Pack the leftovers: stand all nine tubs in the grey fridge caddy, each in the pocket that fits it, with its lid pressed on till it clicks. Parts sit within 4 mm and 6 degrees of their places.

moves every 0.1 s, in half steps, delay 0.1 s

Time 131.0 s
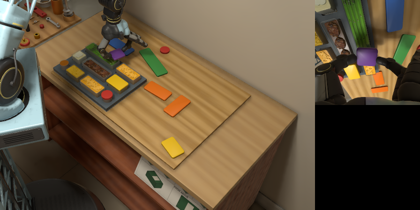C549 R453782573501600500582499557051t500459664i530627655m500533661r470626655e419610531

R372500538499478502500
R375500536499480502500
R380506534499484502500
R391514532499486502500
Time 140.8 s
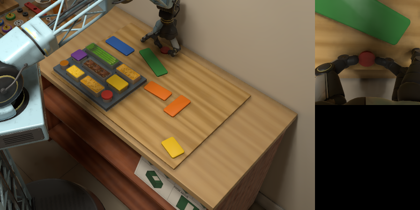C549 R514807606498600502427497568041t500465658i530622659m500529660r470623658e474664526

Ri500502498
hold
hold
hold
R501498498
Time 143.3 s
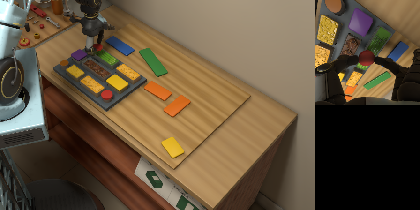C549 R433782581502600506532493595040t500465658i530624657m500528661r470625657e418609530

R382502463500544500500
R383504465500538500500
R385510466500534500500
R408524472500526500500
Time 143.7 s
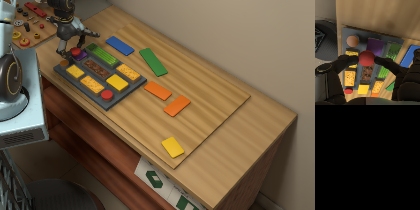C549 R410783574505600506559492581040t500465658i530624657m500528661r470625657e395605532

R441542481500518500500
R474544491500510500500
R491526497
hold
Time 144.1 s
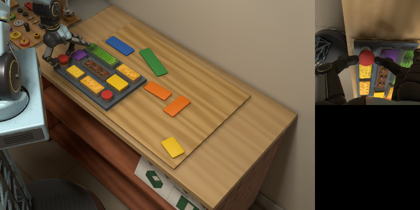C549 R399790571506600505568492573040t500465658i530624657m500528661r470625657e383610537

hold
hold
hold
R504510499497500503500
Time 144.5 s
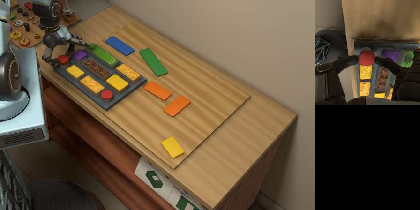C549 R399790571506600506568492573040t500465658i530624657m500528661r470625657e384610536

R507520498494500506500
R509524499
R504518499
R497508497500500500500
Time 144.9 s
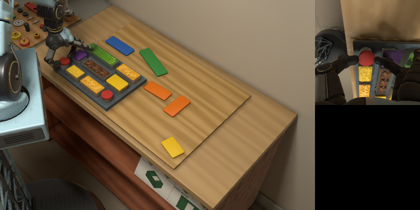C549 R400794570503600502568496573040t500465658i530624657m500528661r470625657e388613539

R496502494
R498500495
R498500495503500499500
R497502497503500497500
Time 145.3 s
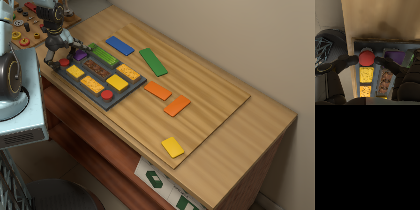C549 R399794570503600503568496573040t500465658i530624657m500528661r470625657e388614539

R497502497504500495500
R499502497504500495500
R501502498504500495500
hold
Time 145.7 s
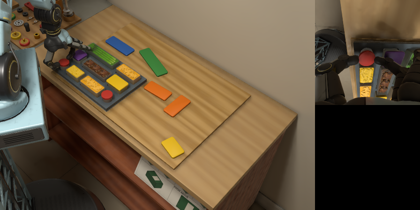C549 R399795570506600506568491573040t500466658i530624657m500528661r470625657e384614539

hold
hold
hold
hold
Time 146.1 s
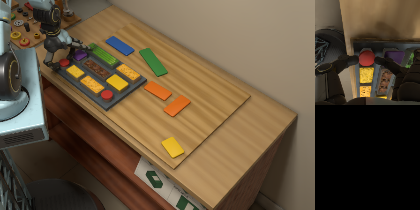C549 R399795570507600506568491573040t500466657i530624657m500528661r470625657e383614539

Rt500501500m500497499r500501499
Rt500499500m500499500r500501500
R501496498m500501500
R500492500t500499500
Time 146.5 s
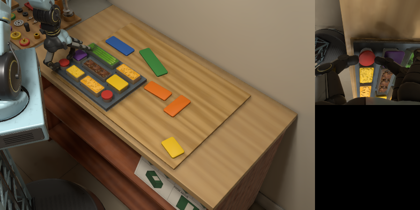C549 R399795570507600506568491573040t500465658i530624657m500529661r470624657e383614539

R500488500t500499500m500501500r500501499
R500486500t500498500m500502500
R500480500t500495504m500507501
R503472499t500492509i500501500m500509506
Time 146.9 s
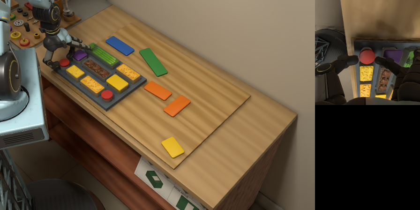C549 R399793570507600506568491573043t500464658i530624657m500530661r470623658e383612538

R516458503500502500500t500492513m500511511
R535452508t500493512m500509511
R569462516499506502500t500497506
R596478521499508502500r500502498
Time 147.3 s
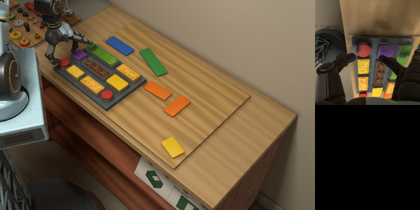C549 R404784571507600506568491572066t500454671i530625657m500543672r470623659e384606533

R618492525499510502500t500498500
R624498527497512501500t500501499
R628500528497514501500r500503497e573520511
R627500530499514502500e569522509
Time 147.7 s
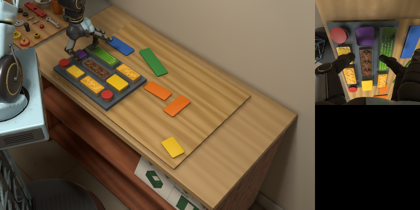C549 R430783577506600504575493566068t500453672i530625657m500544674r470622659e402608533

R628500528500514500500e569524508
R629500526500516500500e568528505
R628498528500516500500e566530506
R626500528500516500500e564534506
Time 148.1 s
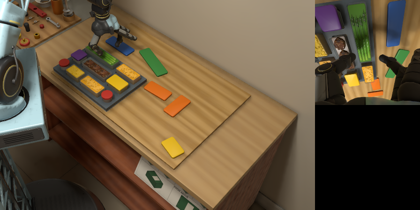C549 R453783582505600503581494559066t500455672i530625657m500544674r470622659e413612535

R626498528500514500500e564536506
R625500525500512500500e562540505
R620500527502512501500e559542506
R608506523502510501500
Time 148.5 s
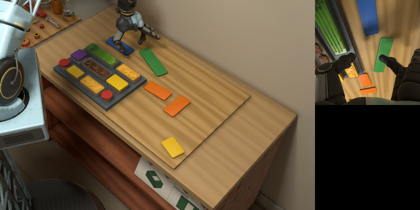C549 R481783588504600502587495550066t500455672i530625657m500544674r470622659e429622536

R589524519500506500500
R567544515500504500500
R539560510
R520562505500502500500
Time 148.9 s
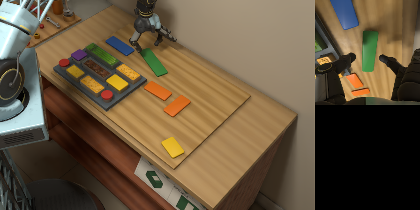C549 R495789591503600501588497547066t500455672i530625657m500544674r470622659e437630538

R504542499
hold
hold
hold
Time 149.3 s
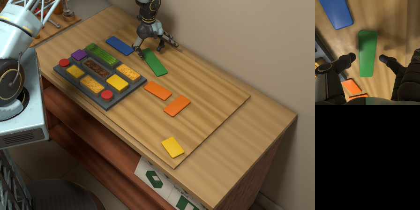C549 R496796591503600501589497546066t500455672i530625657m500544674r470622659e440637540

hold
R512516477
R524528456
R524532457
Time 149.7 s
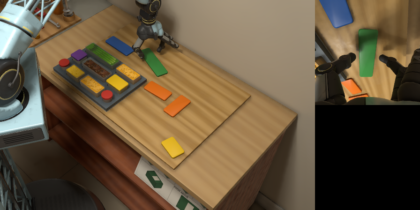C549 R498799587504600501589496546066t500455672i530625657m500544674r470622659e443638539

R510524482502500501500
R498518499
R500514500
hold
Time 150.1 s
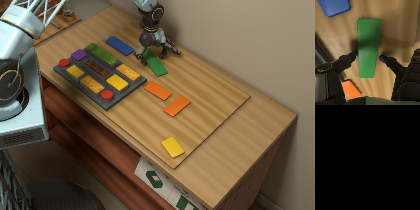C549 R499803585503600501589496546066t500455672i530625657m500544674r470622659e446640539

hold
hold
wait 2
R501510498t500503495m500496495r500502498
R501518498t500507489m500493489
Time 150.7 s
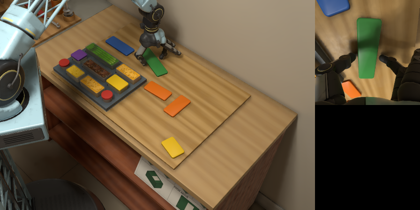C549 R499803585503600501589497546065t500455671i530625657m500543673r470622659e446641539

R501524498t500510487m500490487
R502524501t500511490m500490491
Rt500507496m500496498
Rt500503506i500499501m500498502
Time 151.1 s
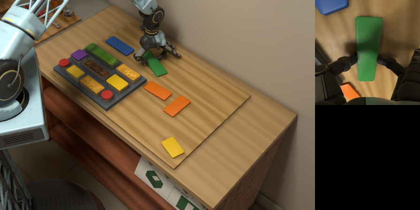C549 R499806585503600501589497546050t500462659i530625657m500535661r470621660e447643539

Rt500498509i500496503m500496501r500499500
Rt500498509i500495505r500498502
R500504500t500500505i500495505m500492495r500498502
R500494500t500503499i500493506
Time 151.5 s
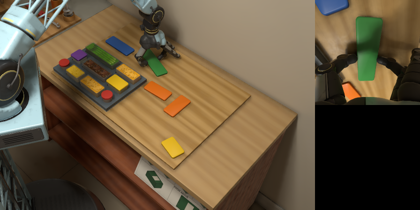C549 R499805585503600501589497546051t500460664i530621660m500535663r470617663e447642539

R500468500i500495504m500494496r500499500
R498438499t500505496i500497502m500494498r500498501
R496408501t500507495i500499501m500493498r500497503
R489402500500498500500i500499500m500492498r500492505
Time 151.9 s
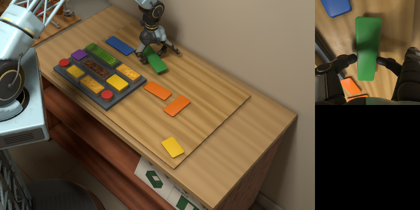C549 R499797585503600502589496546050t500460664i530613667m500533660r470616664e445637538

R470420500500494500500t500507497m500490497r500492505
R447446500498492499500i500499500m500489496r500492505
R412474503497488501500t500507498i500501500m500487496r500492505
R387490507497482501500i500502499r500492505e435466509
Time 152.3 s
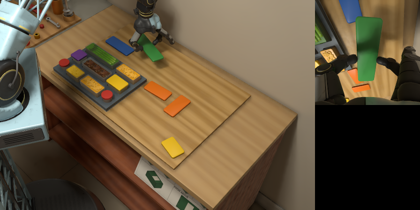C549 R492782585504600502587496550050t500461662i530607671m500534661r470607670e438624534

R369500505500478500500i500502499r500492505
R361500504500476500500
R358500505499476502500
R363502505497476501500
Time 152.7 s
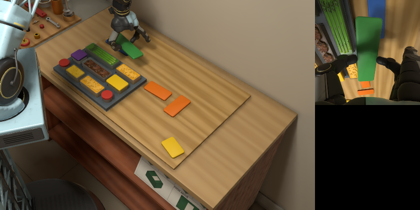C549 R465782586503600502578496562049t500461662i530608670m500534661r470599675e425617535

R380508504497480501500
R401514503499486502500
R435532503500492500500
R462544499500494500500
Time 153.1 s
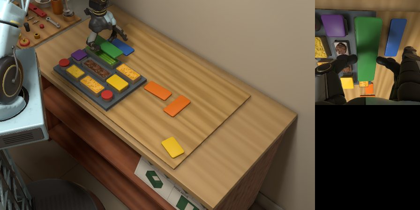C549 R442785587503600502569497572049t500461662i530607671m500534661r470598675e411615537

R483534500
hold
hold
hold
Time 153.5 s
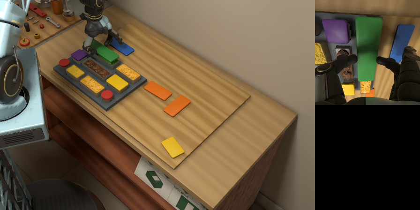C549 R439789587503600502568497573049t500461662i530607671m500534661r470598675e411618540

hold
hold
hold
R503510499i500501499m500487494
R506520500497498501500
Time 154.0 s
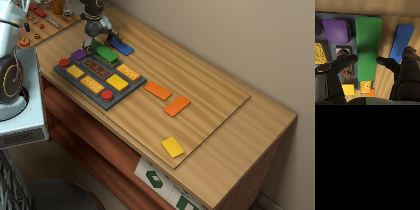C549 R439789587503600502568497573049t500461662i530607671m500534661r470598675e411618540

R504524499
R502516501498500499500
R499508496
R500504494
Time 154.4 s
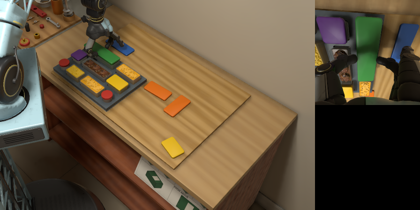C549 R440794587503600500568498573049t500461662i530603673m500534661r470598675e412621542

R501502490
R500502489503500499500
hold
R499504496505500498500
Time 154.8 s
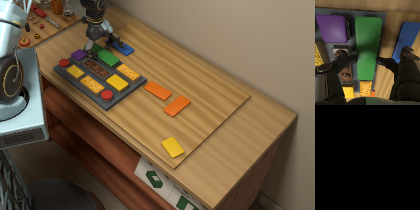C549 R440794586503600502568497573047t500462661i530603673m500532660r470598675e412620541

R499504497505500498500
R501506498505500498500
R500506500t500505500
R500506500503500499500
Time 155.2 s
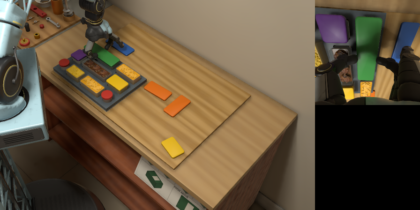C549 R440794586504600504568494573048t500462661i530603673m500533660r470598675e413620541

hold
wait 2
Rt500503500i500502499m500494498
R500504500t500501500i500501500m500499500
R500502500t500499501m500501500
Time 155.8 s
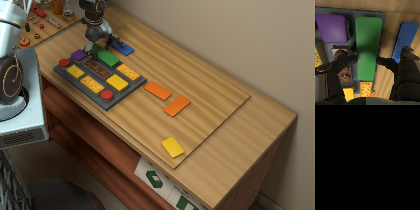C549 R440794586504600504568494573048t500462661i530603673m500533660r470598675e413620541

R498498499
R498492499t500498502i500499501m500501499
R498484499t500496505i500506497m500504504r500508496
R500478500t500495508i500513491m500507510r500515491
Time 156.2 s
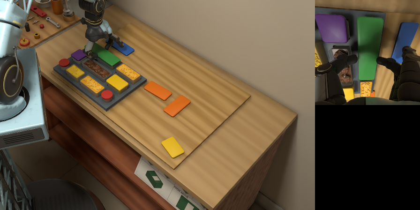C549 R440793586505600505568493573050t500461662i530604673m500534660r470598675e412619540

R500474500t500494510i500510493m500508512r500514491
R500482500t500497506i500512490m500505509r500511492
R500490500t500499502r500511491
Rt500499500r500511491
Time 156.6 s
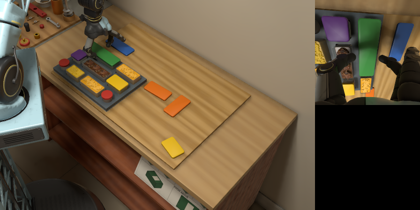C549 R440789586505600505568493573066t500454672i530613667m500543672r470613666e411616538

Rt500501499i500506495
Rr500505496
Rt500501499i500505496
Ri500505496
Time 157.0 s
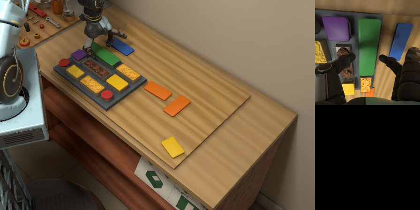C549 R440789586505600505568493573066t500454672i530616664m500543674r470624657e411616538

Ri500505496
Ri500505496
Ri500505495
Ri500504496
